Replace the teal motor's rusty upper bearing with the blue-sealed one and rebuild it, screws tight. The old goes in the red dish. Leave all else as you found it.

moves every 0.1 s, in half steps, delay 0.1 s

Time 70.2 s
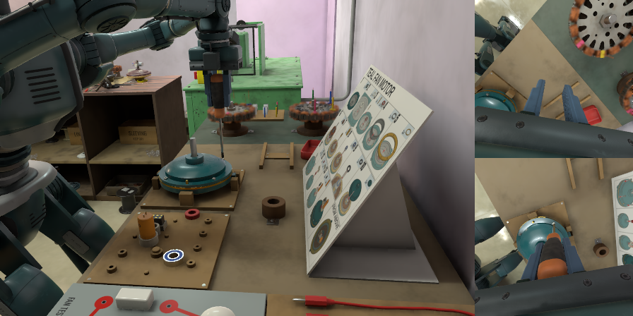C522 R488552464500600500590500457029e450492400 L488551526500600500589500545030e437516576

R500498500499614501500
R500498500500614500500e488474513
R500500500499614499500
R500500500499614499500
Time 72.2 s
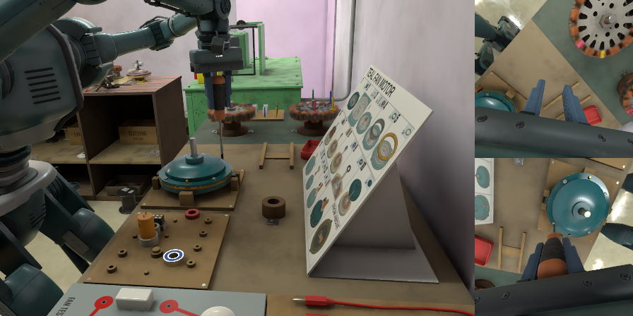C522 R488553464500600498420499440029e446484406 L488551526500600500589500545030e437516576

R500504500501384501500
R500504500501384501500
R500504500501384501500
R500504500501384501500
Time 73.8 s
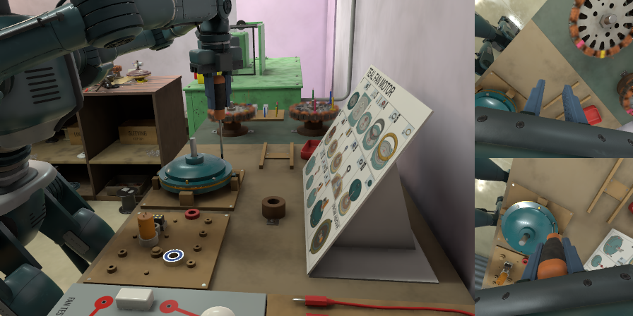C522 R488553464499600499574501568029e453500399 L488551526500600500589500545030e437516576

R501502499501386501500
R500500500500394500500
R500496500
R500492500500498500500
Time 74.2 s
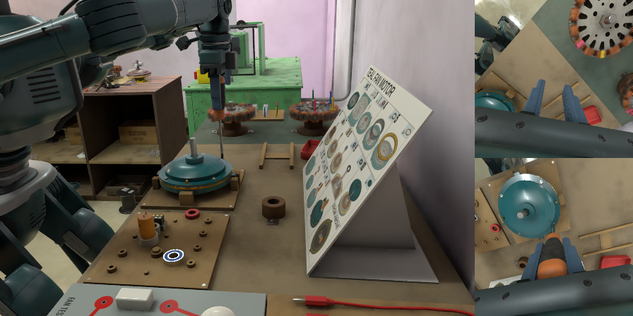C522 R488552464499600499504501600029e454503399 L488551526500600500589500545030e437516576

R500492500500556500500e496484502
R501496501500594500500e494480500
R501498501500610500500
R500500500500612500500
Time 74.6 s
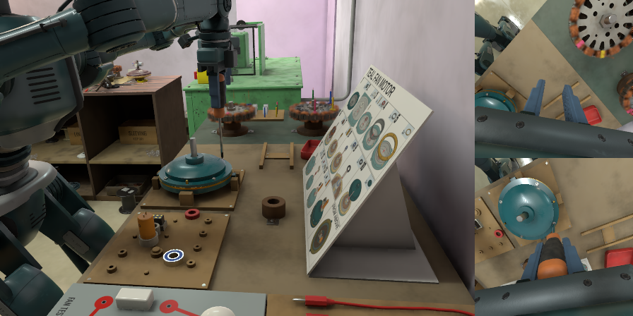C522 R488551464499600500550501587029e453500399 L488551526500600500589500545030e437516576

R500500500500612500500
R501498499499614499500
R500498500500614500500
R500500500500614500500
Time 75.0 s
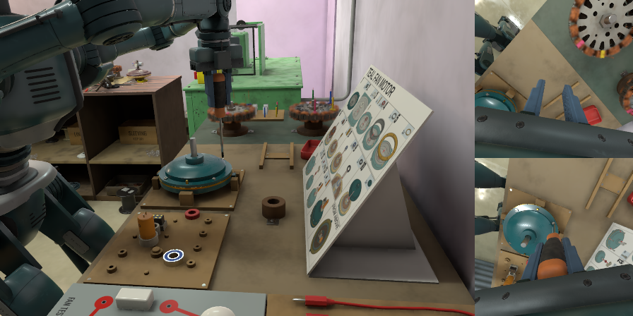C522 R488551464500600500599500512029e452497399 L488551526500600500589500545030e437516576

R500500500500614500500e492478506
R500500500499612499500
R500500500499614499500
R500500500500614500500
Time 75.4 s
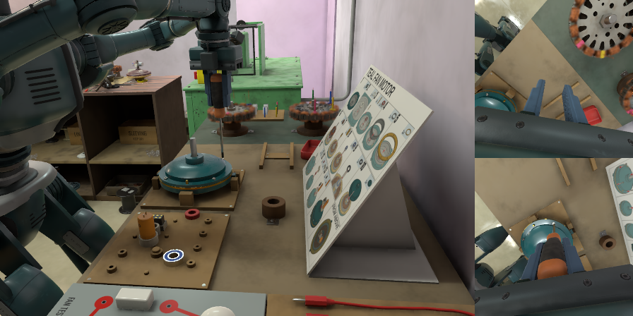C522 R488551464501600500582499442029e450493400 L488551526500600500589500545030e437517576

R500500500500614500500
R500498500500612500500
R500498500500612500500
R500500500499612501500e488476516
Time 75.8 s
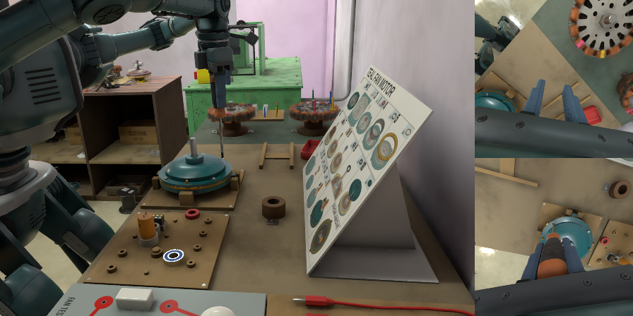C522 R488551464501600499512499401029e449489402 L488551526500600500589500545030e437517576

R500500500499614501500
R499500501499614499500
R499500499499612499500
R499500499500612500500
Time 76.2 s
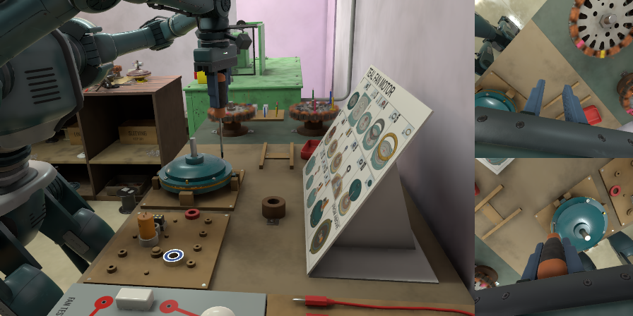C522 R488551464500600498427499432029e446484405 L488551526500600500589500545030e437516576

R500500500500614500500
R499500501500608500500
R499506501500576500500
R500510500500542500500
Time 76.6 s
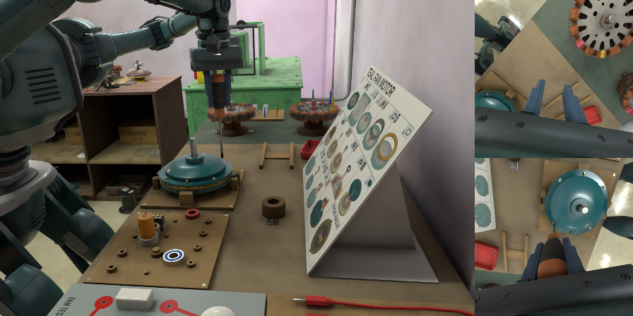C522 R488552464499600499400499494029e444481408 L488551526500600500589500545030e437516576

R500508500
R500504500500504500500
hold
hold
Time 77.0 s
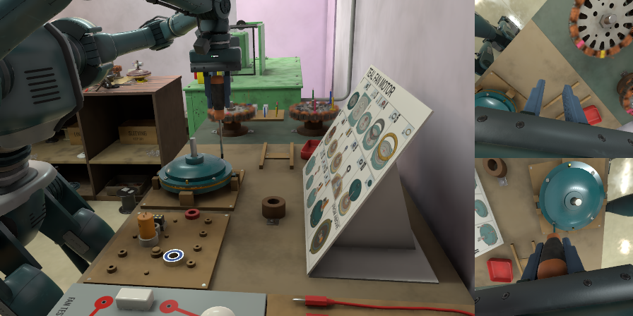C522 R488552464499600498400500507029e443481408 L488551526500600500589500545030e437516576

R500504500501456501500
R500504500501412501500
R500504500501394501500
R500504500501392501500
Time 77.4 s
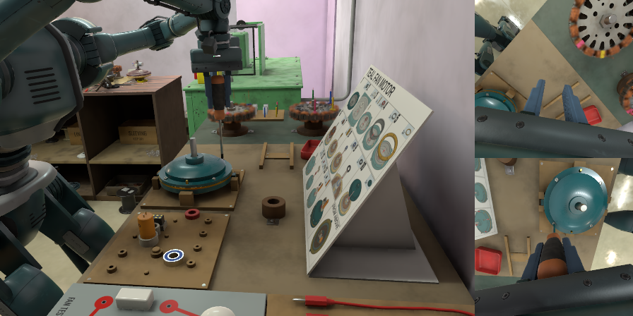C522 R488552464500600498405499468029e445483406 L488551526500600500589500545030e437516576

R500504500501390501500
R500504500501390501500
R500504500501392501500e510518487
R500504500501392501500
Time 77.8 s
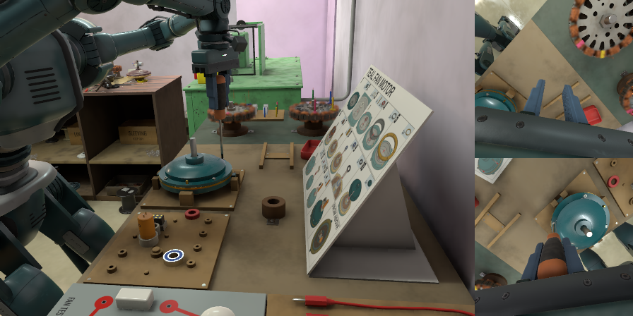C522 R488552464500600498465499406029e448487403 L488551526500600500589500545030e437516576

R500504500500392500500
R500504500501390501500
R501504499501390501500
R501504499503392500500
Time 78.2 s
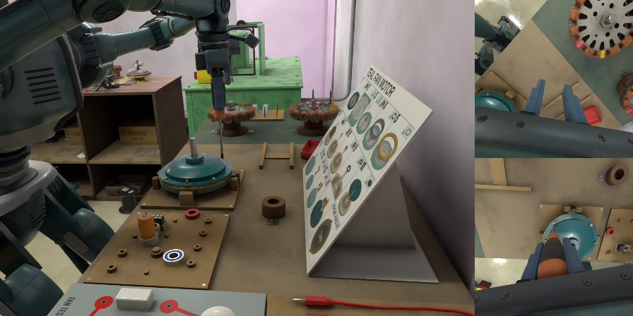C522 R488552464500600499532499405029e450492401 L488551526500600500589500545030e437517576

R501504499503392500500
R500504500500392500500
R500504500500392500500
R501504499501392501500
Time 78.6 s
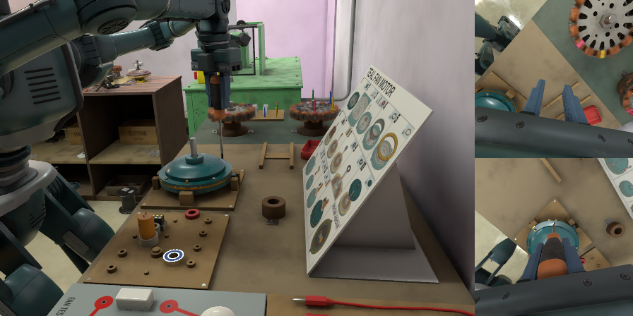C522 R488552464500600499589499455029e451496400 L488551526500600500589500545030e437516576

R501504499501392501500e504514493
R501504499501390501500
R500504500501390499500
R501504499500392500500
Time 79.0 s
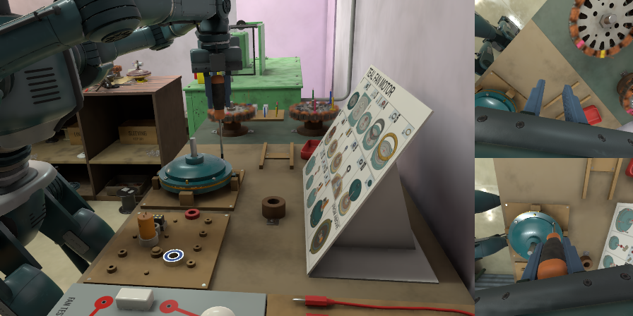C522 R488552464500600500591500541029e453498399 L488551526500600500589500545030e437516576

R501504499501392501500
R501504499501392501500
R500504500500392500500
R500504500500392500500
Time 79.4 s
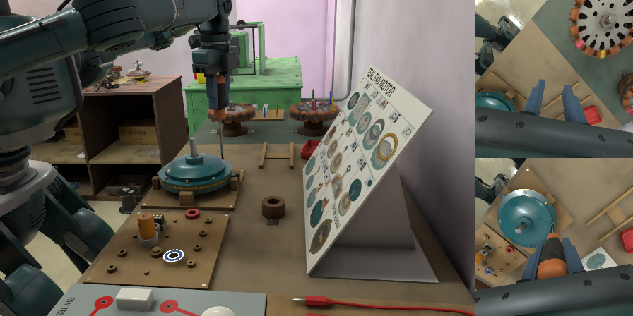C522 R488552464499600500545501589029e453502399 L488551526500600500589500545030e437516576

R500502500500392500500
R501502499501392501500
R501502499501392501500
R500498500501400501500
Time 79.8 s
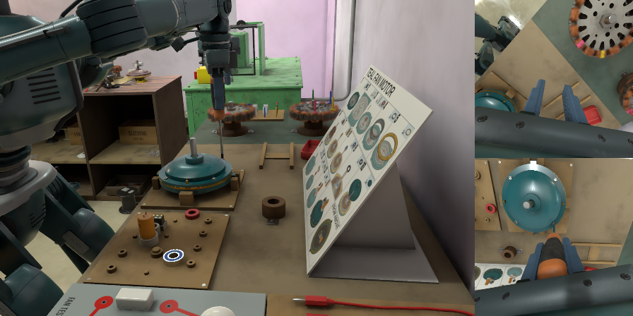C522 R488552464498600499460500592029e454504399 L488551526500600500589500545030e437516576

R494480500500442500500
R483464500500488500500
R449468507500520500500e493472485
R415484514500534500500e492472479
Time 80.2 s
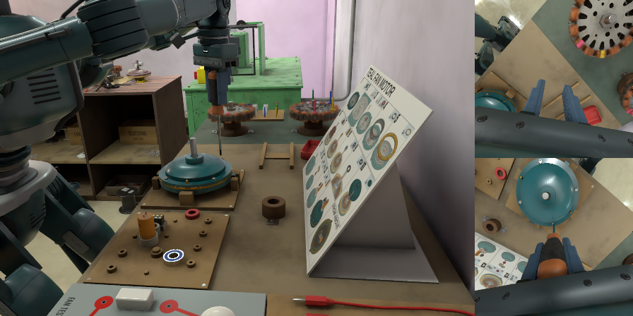C522 R485548465498600499440500580029e453501398 L488551526500600500589500545030e437516576

R399496517500538500500
R403500515500538500500
R425508512500538500500
R452516507500542503500
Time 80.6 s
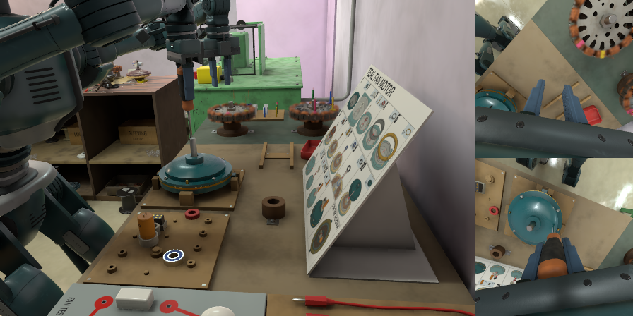C522 R465547468499600499464501593029e452498395 L488551526500600500589500545030e437516576

R479514502500566503500
R496506502500594500500
R501498501500606500500e490472499
R500498500500608500500
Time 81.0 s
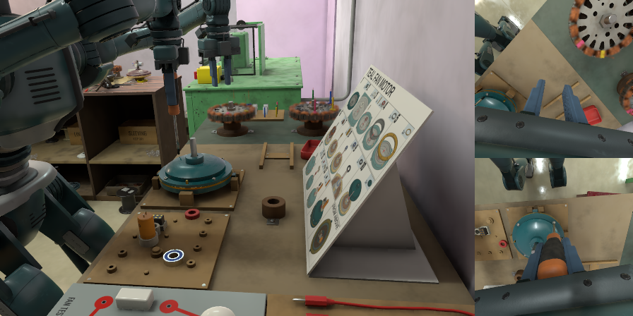C522 R461550468499600500528501596029e451494395 L488551526500600500589500545030e437516576

R500500500500610500500
R500500500500610500500
R500500500500608500500
R500500500500608500500e485466507
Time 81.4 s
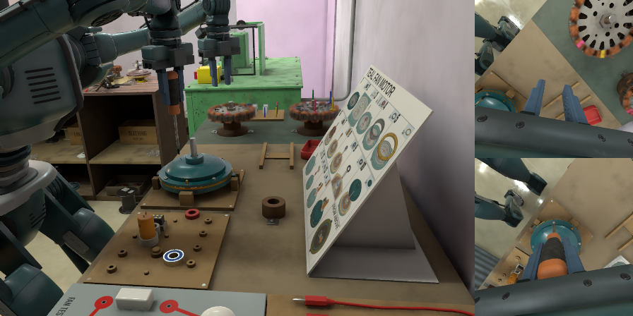C522 R461549468499600500584500555029e449489395 L488551526500600500589500545030e437516576

R500500500499610501500
R499498501497610500500
R500500500499608499500
R500500500500600500500
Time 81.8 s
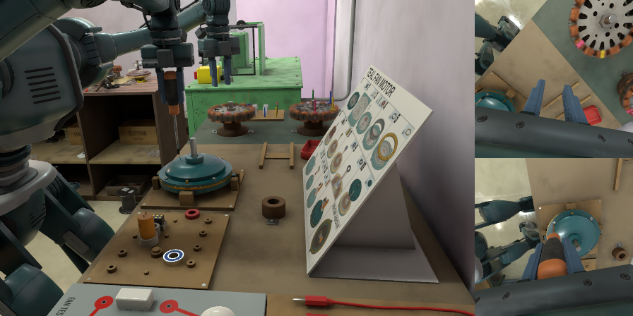C522 R461549469500600500597500477029e445482397 L488551526500600500589500545030e437516576

R500500500500564500500
R500498500500524500500
hold
R500500500500500500500
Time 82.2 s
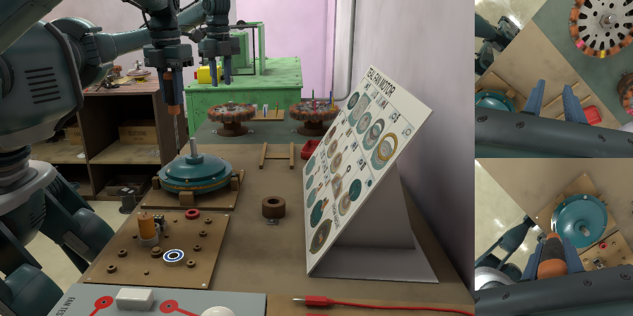C522 R461549468500600500581500442029e444480397 L488551526500600500589500545030e437516576

hold
R500500500500508500500
R500500500500544500500e486480509
R500500500500584500500
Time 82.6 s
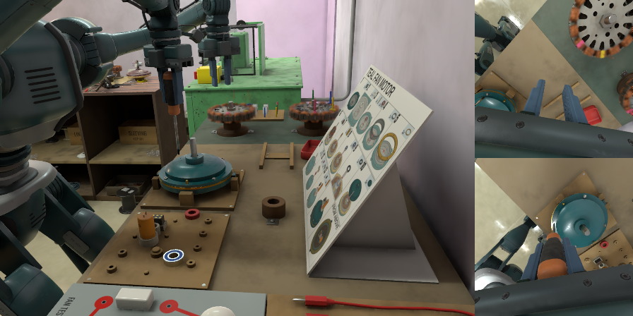C522 R461550468500600500573500432029e443478398 L488551526500600500589500545030e437516576

R500498500499604499500
R500498500499608499500
R500500500500610500500
R500500500500602500500
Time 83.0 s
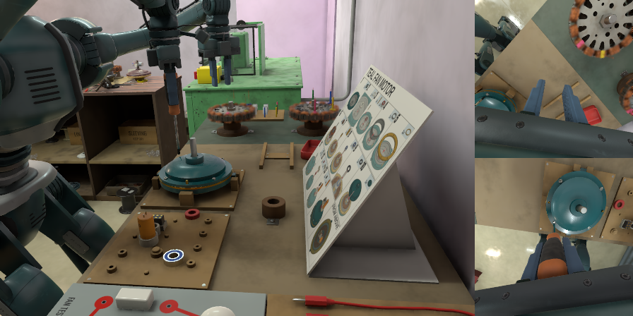C522 R461550468501600499493499400029e438472402 L488551526500600500589500545030e437516576

R500500500499564501500
hold
R499500499500504500500
hold
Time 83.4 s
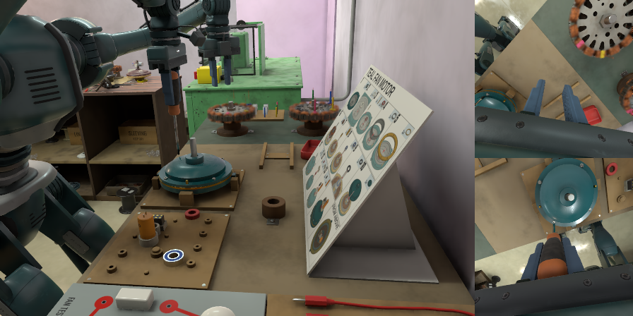C522 R461549468500600499474499403029e436470404 L488551526500600500589500545030e437516576

hold
R500516500500500500500
R500530500
R500524500500490500500
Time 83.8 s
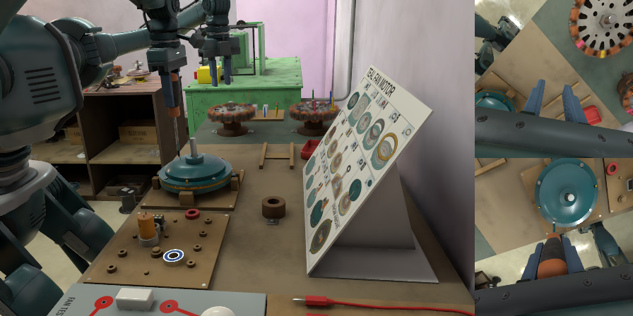C522 R461553468501600499475499403029e436471404 L488551526500600500589500545030e437516576

R501508501500476500500
R500504500500468500500
R500504500500468500500e504506496
R501504499501480501500
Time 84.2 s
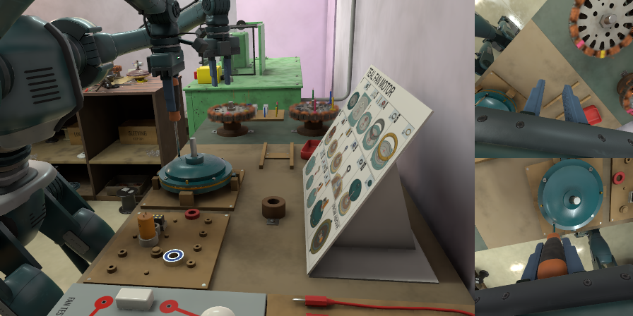C522 R461553468501600499493499400029e438472403 L488551526500600500589500545030e437516576

hold
R500504500500498500500
hold
R500504500500492500500
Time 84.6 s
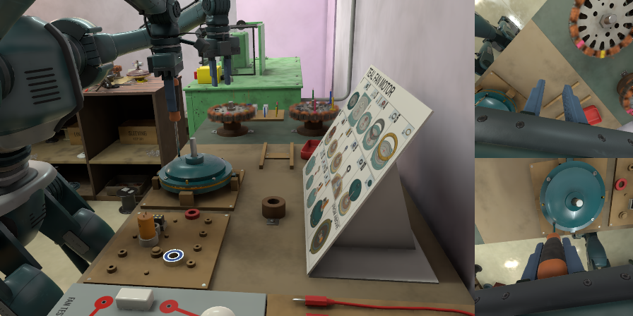C522 R461553468500600499496499400029e438472403 L488551526500600500589500545030e437517576

R500504500500456500500
R500504500500418500500
R501504501500400500500
R503504500501396501500
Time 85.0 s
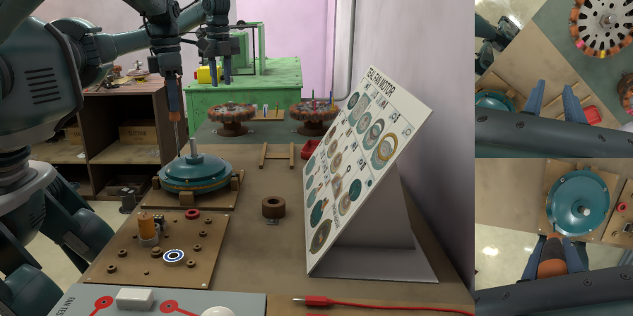C522 R461553468501600499543499410029e441477401 L488551526500600500589500545030e437517576

R501504499501394501500
R500504500501396501500e519530485
R500504500501396501500
R500504500501396501500
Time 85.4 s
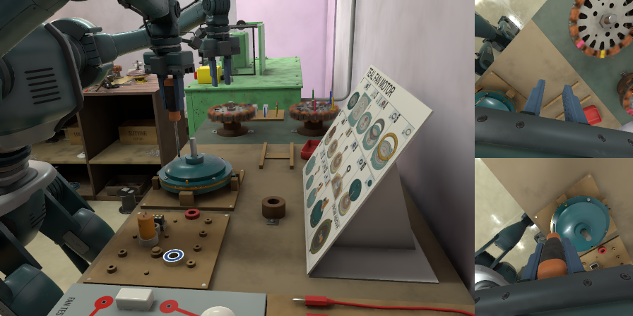C522 R461553468500600499597500474029e446483398 L488551526500600500589500545030e437517576

R500504500503396500500
R500502500503396500500
R501502501501394501500
R501502501501394501500e513526495
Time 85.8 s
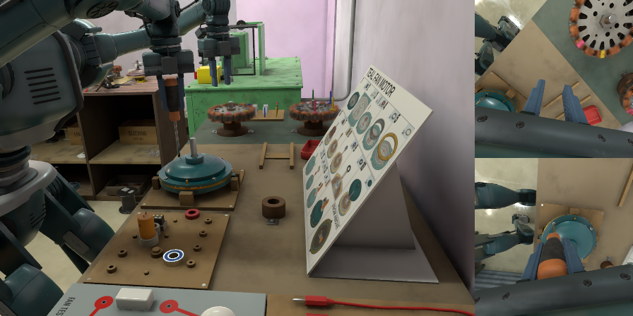C522 R461553468499600499592501540029e449490396 L488551526500600500589500545030e437517576

R500502500503396500500
R500502500503396500500
R501502501501396501500
R501502501501396501500
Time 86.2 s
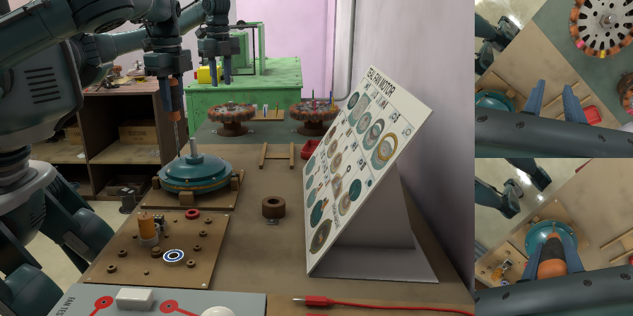C522 R461553468499600499530501595029e451495395 L488551526500600500589500545030e437516576

R500502500503396500500
R500502500503396500500e506518497
R500502500503396500500
R501502501500396500500
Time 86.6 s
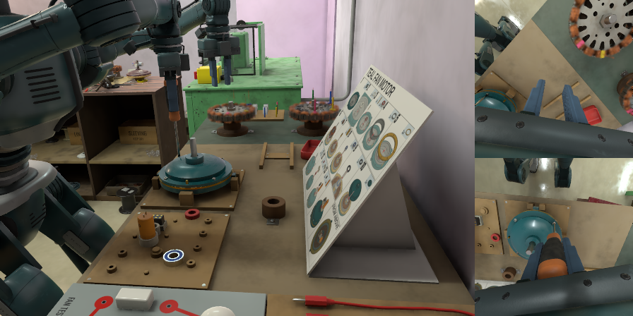C522 R461553468499600499465501594029e453499395 L488551526500600500589500545030e437516576

R501502501500396500500
R500500500501404501500
R500494500
R500490500500502500500
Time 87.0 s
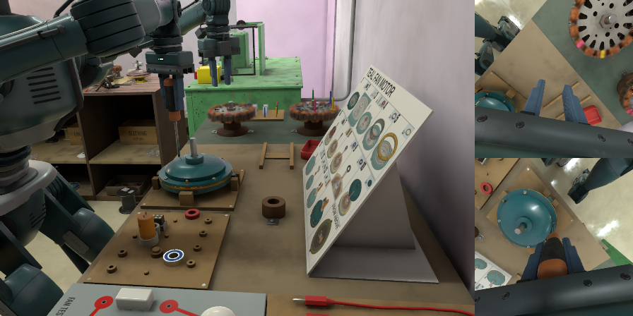C522 R461553468499600498417500556029e454503395 L488551526500600500589500545030e437516576

R500492500500556500500
R500498500500594500500
R500500500500610500500e491474497
R500498500500612500500
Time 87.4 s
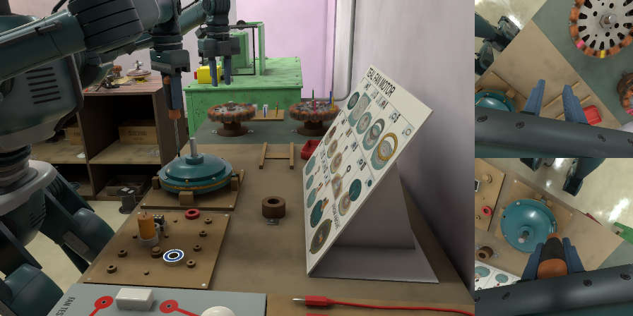C522 R461552468499600499461501592029e453499395 L488551526500600500589500545030e437517576

R500498500500614500500
R500500500500614500500
R500500500500614500500
R500500500500614500500e489470503
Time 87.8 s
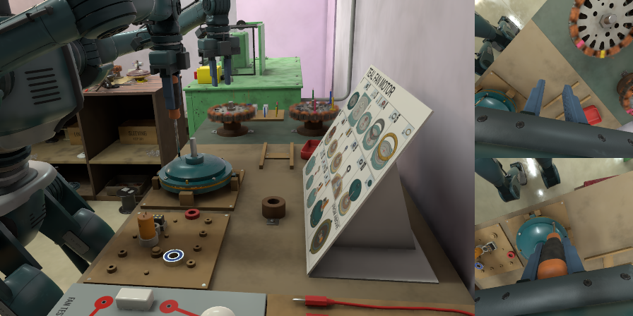C522 R461552468499600500543501590029e451494395 L488551526500600500589500545030e437517576

R500500500500612500500
R500500500500612500500
R500500500499612501500
R500498500499614501500e485466510
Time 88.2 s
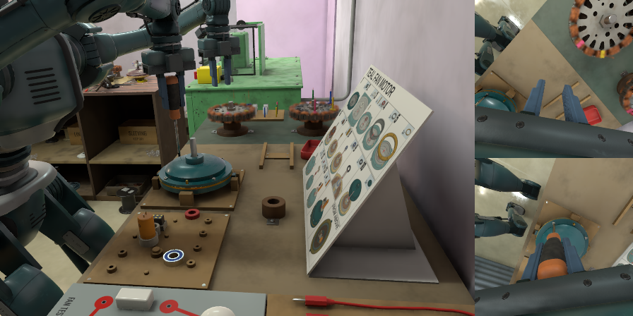C522 R461552468499600500596501530029e448488396 L488551526500600500589500545030e437517576

R501500501500614500500
R500500500499614499500
R500500500499614499500
R500500500500614500500e476464516
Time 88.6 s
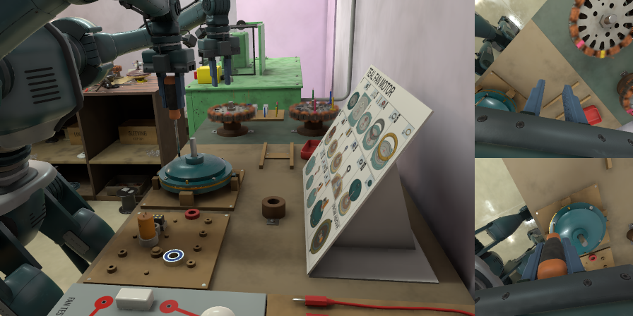C522 R461552468500600500580500439029e445481398 L488551526500600500589500545030e437516576

R499500501500612500500
R500500500500612500500
R500500500499612499500
R500500500499612499500
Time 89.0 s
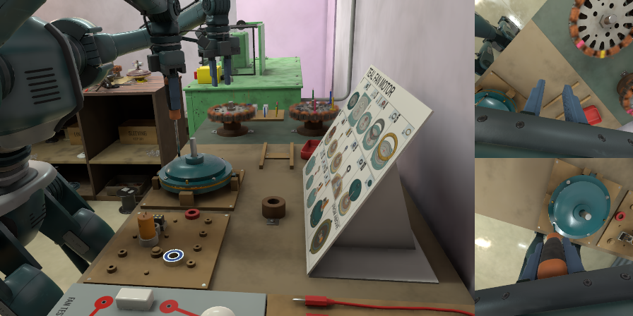C522 R461552468500600499519499402029e439474402 L488551526500600500589500545030e437517576

R500498500500614500500e468464528
R500500500500608500500
R500506500500576500500
R499510499500542500500
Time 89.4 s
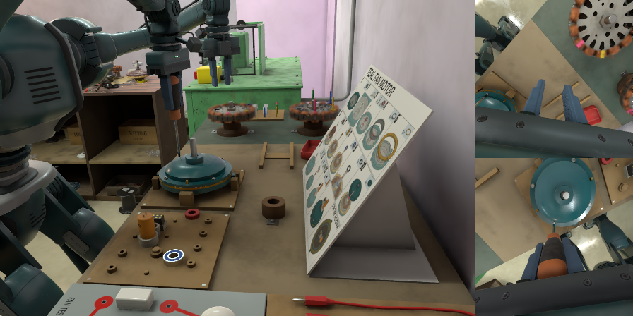C522 R461553468500600499449499414029e434468407 L488551526500600500589500545030e437516576

R500508500500516500500
R500506500500504500500
hold
hold
R500506500500452500500
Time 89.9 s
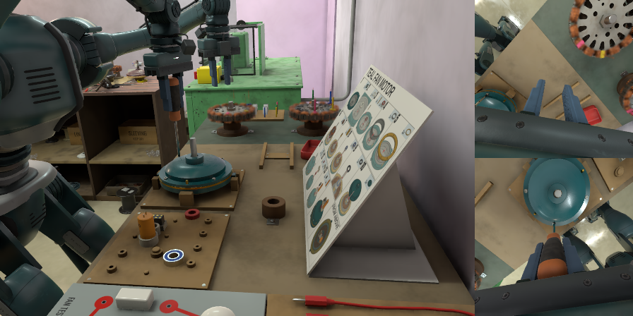C522 R461553468500600499442499419029e433467407 L488551526500600500589500545030e437516576

R500504500500406500500
R500504500501386501500
R501504499501384501500
R500504500501384501500
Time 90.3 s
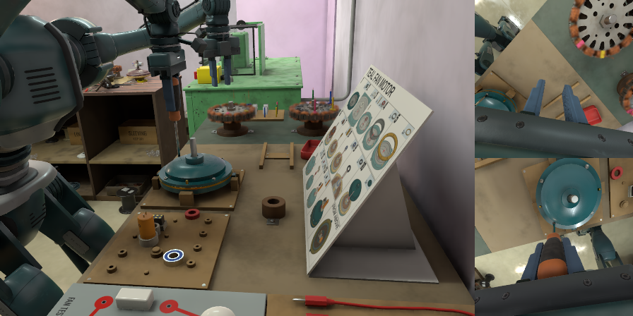C522 R461553468500600499502499400029e439474402 L488551526500600500589500545030e437516576

R500504500501384501500
R500504500501384501500e524534481
R501504499501384501500
R500504500501384501500
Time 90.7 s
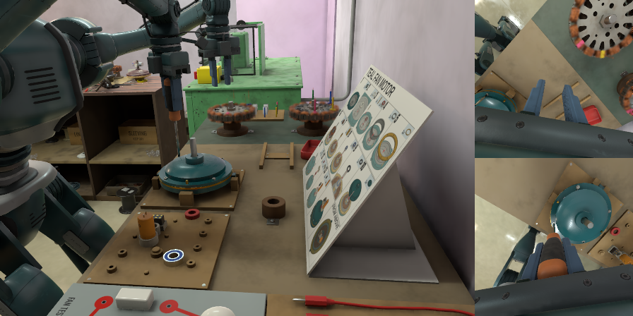C522 R461553468500600499582499442029e444481399 L488551526500600500589500545030e437516576

R501504499501384501500
R500502500503384500500
R500502500503382500500
R501502501500384500500e514530494
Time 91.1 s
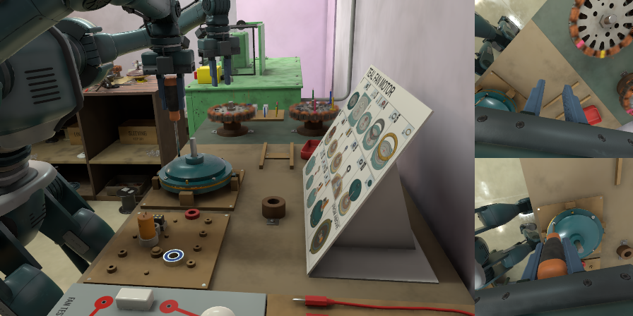C522 R461553468500600499599500512029e448488396 L488551526500600500589500545030e437516576

R503502500501384501500
R503502500501384501500
R501502499503384500500
R500502500503384500500e510524495
